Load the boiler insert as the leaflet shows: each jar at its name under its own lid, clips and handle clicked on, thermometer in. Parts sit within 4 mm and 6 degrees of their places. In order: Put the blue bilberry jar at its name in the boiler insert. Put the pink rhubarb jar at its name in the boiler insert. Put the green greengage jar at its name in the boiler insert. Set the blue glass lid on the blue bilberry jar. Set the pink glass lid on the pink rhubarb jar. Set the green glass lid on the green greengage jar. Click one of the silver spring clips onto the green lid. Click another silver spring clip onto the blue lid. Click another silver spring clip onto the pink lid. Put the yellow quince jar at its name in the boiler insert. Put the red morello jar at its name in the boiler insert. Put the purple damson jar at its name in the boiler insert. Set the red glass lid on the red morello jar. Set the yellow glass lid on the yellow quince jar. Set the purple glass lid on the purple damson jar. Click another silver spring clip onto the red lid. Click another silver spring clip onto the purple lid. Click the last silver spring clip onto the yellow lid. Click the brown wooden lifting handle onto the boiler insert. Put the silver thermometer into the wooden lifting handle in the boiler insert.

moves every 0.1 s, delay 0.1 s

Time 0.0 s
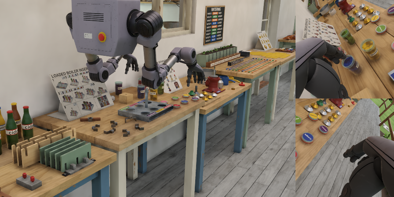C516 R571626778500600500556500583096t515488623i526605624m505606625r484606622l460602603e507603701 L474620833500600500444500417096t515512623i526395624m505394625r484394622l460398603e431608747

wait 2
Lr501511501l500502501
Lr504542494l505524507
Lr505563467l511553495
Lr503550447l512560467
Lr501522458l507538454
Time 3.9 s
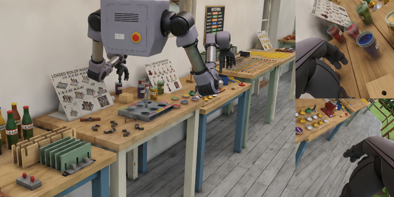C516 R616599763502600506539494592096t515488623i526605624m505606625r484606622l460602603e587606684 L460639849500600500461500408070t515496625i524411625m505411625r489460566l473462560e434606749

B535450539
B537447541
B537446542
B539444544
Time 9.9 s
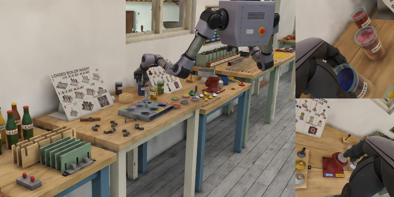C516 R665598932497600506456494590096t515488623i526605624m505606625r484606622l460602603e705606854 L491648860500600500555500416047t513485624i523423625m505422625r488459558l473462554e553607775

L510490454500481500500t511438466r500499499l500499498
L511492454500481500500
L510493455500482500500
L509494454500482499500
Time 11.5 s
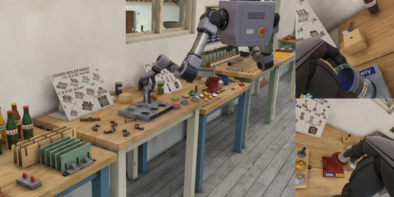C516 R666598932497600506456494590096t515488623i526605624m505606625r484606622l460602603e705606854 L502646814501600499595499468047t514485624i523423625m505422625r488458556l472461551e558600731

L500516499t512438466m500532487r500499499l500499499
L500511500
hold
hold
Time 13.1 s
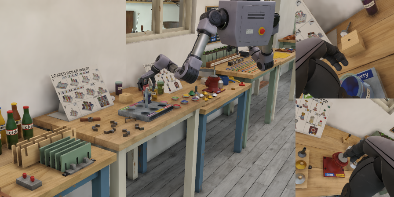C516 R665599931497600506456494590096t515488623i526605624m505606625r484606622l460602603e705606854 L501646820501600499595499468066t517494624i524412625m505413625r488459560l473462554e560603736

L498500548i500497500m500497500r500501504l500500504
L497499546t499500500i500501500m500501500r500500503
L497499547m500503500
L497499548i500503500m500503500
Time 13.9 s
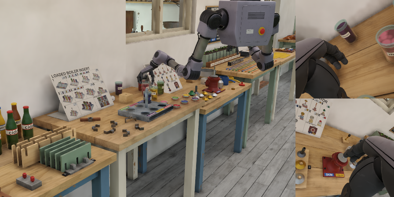C516 R666598932497600506456494590096t515488623i526605624m505606625r484606622l460602603e705606854 L499646862501600499595499468071t515497624i524410625m505410625r489460566l473462559e569611786

L497499546
L498499547
L498499546
L498499537
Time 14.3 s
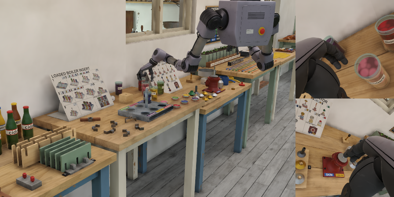C516 R665598932497600506457493590096t515488623i526605624m505606625r484606622l460602603e705606854 L498645883501600499595499468071t515497624i524410625m505410625r489460566l473462559e568604807

L499499527
L499500514
hold
hold
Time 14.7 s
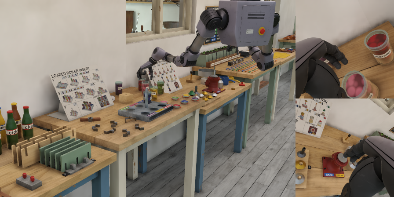C516 R665598932497600506456494590096t515488623i526605624m505606625r484606622l460602603e705606854 L497645893501600499595499468071t515497624i524410625m505410625r489460566l473462559e567596818

hold
hold
L499517499501500501500t500496500i500503500m500502500
L499531499t500493500i499506500m500505500
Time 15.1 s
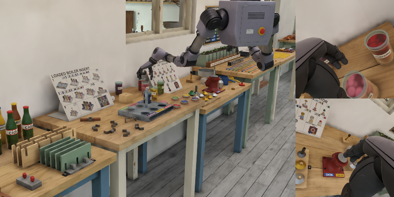C516 R665598932497600506456494590096t515488623i526605624m505606625r484606622l460602603e705606854 L497646893500600500595500468071t515496624i524410625m505410625r489460566l473462559e567596818

L501526499i499506500m500505500
L500513501t500494500i499506500m500505500
Lt500495500i499505500m500505500
L500502499t500495500i499505500m500505500
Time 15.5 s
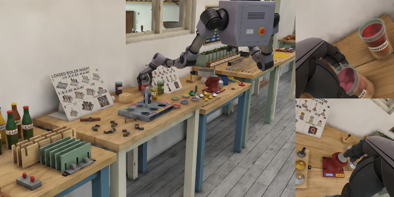C516 R665598932497600506456494590096t515488623i526605624m505606625r484606622l460602603e705606854 L497655893500600500595500468055t515488624i524419625m505417625r489460566l473462559e567596818

Lt500496500i500505500m500505500
Lt500501500i500500501m500505500
L500501500t500490499i500505500m500505499
Lt502464491i499518497m500516495r500500498l500500498
Lt506444476i498529492m500527490r500500497
Lt508439470i497533490m500530488l500500497
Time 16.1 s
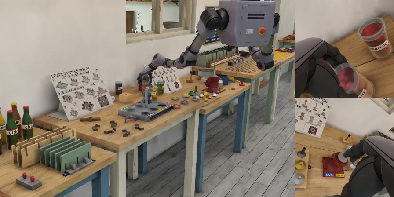C516 R665598932497600506456494590096t515488623i526605624m505606625r484606622l460602603e705606854 L497656893500600500595500468049t515486624i523422626m505421625r489460565l473462559e567596818

Lt509439468i497535489m500533487r500500497
L500499500r500500497l500500498
L500493500i497535488l500500498
L500484499t510439467r500500497l500500498
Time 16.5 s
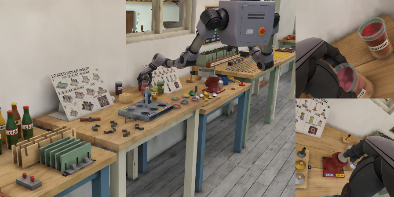C516 R665598932497600506456494590096t515488623i526605624m505606625r484606622l460602603e705606854 L497656892500600500595500468047t514484624i523423625m505422625r489460561l473462556e567596818

L495469494500497500500
L490458486500495500500r500499497l500499498
L484461474500494500500
L479473464500493500500
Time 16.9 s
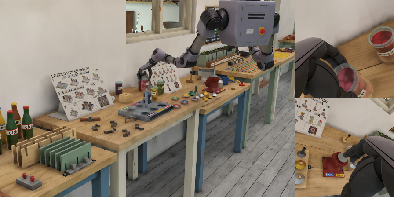C516 R666598932497600506456494590096t515488623i526605624m505606625r484606622l460602603e705606854 L495644889500600500596500472047t513485624i523423625m505422625r489460558l473462553e566598815

L476483458500493500500r500499499l500499499
L475490458500494500500
L476495456499494500500
L477498455499493500500m500532487r500499499l500499499
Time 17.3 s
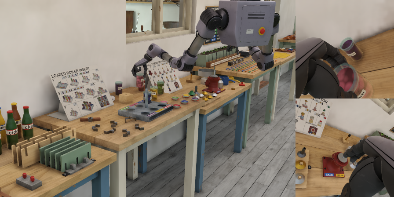C516 R666598932497600506456494590096t515488623i526605624m505606625r484606622l460602603e705606854 L486636872500600501598500481047t513485624i523423625m505422625r488458556l472461552e560602803

L481499454500493500500
L484499452500494500500
L489499451500494500500
L494499450500493500500
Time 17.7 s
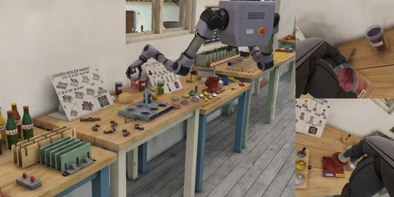C516 R666598932497600506456494590096t515488623i526605624m505606625r484606622l460602603e705606854 L477636852500600501600500491047t513485624i523423625m505422625r488457556l472460551e552604786

L500499450499493500500t511438466
L504499450499494500500
L508499450500494500500
L512499451500493500500
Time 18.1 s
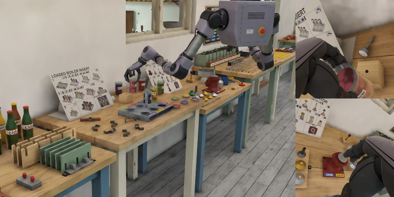C516 R666598932497600506456494590096t515488623i526605624m505606625r484606622l460602603e705606854 L477636830499600500600501501047t514485624i523423625m505422625r488457556l472460551e547604762

L514501452500493500500
L515503453500494500500
L516507453499494499500
L515511457499494499500
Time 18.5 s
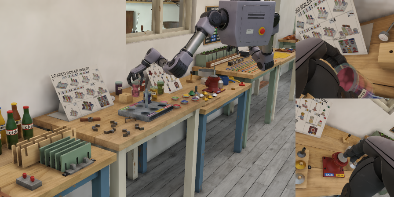C516 R666598932497600506456494590096t515488623i526605624m505606625r484606622l460602603e705606854 L483637808499600501599501511047t515485624i523423625m505422625r488457556l472460551e543593735

L510516469500494499500
L506519481500496500500
L503512492500498500500
L501503497
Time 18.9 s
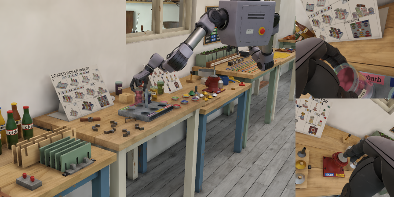C516 R665599932497600506456494590096t515488623i526605624m505606625r484606622l460602603e705606854 L488644794499600500598501519047t515485624i523423625m505422625r488457556l472460551e542583722

hold
L499499501
hold
hold
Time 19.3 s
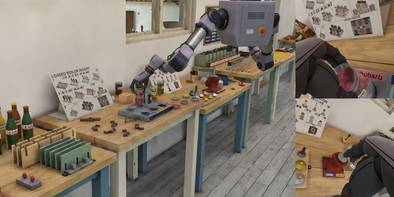C516 R666598932497600506456494590096t515488623i526605624m505606625r484606622l460602603e705606854 L488645793500600500598500519047t515485624i523423625m505422625r488457556l472460551e543583722

L500503500500500499500
L500508500
L500514500499500499500
L500519500
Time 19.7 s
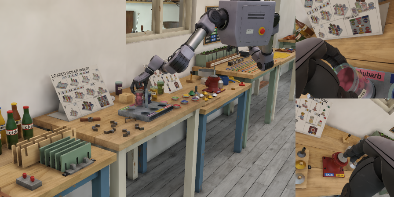C516 R665598932497600506456494590096t515488623i526605624m505606625r484606622l460602603e705606854 L488647793501600500598499519047t515485624i523423625m505422625r488457556l472460551e546587723

L500516501
L500510500
L500504500
hold
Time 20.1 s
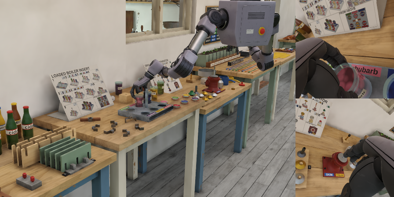C516 R666598932497600506456494590096t515488623i526605624m505606625r484606622l460602603e705606854 L488654794501600499598499519047t515485624i523423625m505423625r488457556l472460551e550592726

hold
Lt508449479i498526493m500524492
Lt503481497i499509499m500509498
Lt500501500i500501500m500501500
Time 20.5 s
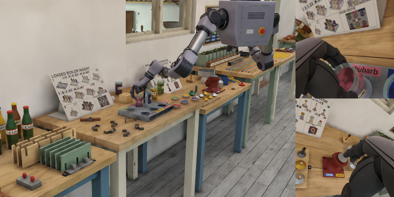C516 R665599932497600506456494590096t515488623i526605624m505606625r484606622l460602603e705606854 L488654793501600499598499519047t515485624i523423625m505422625r488457556l472460551e550592726

Li500499500m500499500
L500500500t499500500
L500497500t499500500
L500486500t500502500i500498500m500498500
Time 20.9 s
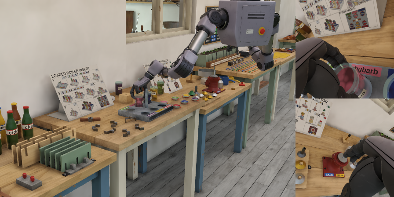C516 R665598932497600506456494590096t515488623i526605624m505606625r484606622l460602603e705606854 L488653793501600499598499519052t515488624i523421626m505420625r488457556l472460551e550592726

L501475503500501500500t500505499i501494500m500494500r500501503l500501502
L505474516500507500500t501507499i501490499m500490499r500502506l501502505
L511480530500514500500t501507500i501489500m500488500r500502508l501503506
L515487540501517500500l500502505
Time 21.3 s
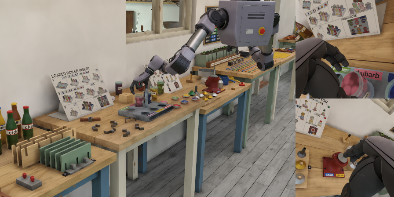C516 R665599932497600506456494590096t515488623i526605624m505606625r484606622l460602603e705606854 L489645796501600499599499515063t515492624i524415625m505414625r488459558l472461553e545587724

L515493542501518500500i500497500m500497500r500500504l500500504
L515497543500518500500t499500500i500501500m500501500l500500502
L515498543500518500500t500499500i500502500m500503500r500500502
L515499544500518500500i500503500m500503500l500500501
